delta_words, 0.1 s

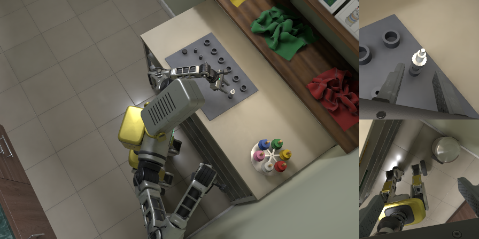R 98 1193 137, 0 100 0, -23 0 -97, 110. L 295 1546 728, 69 70 -17, -24 0 -97, 43. Base. Camera 1666, 1 95 32, 100 -1 0

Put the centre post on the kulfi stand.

R right 0 L right 8 down 10 near 2
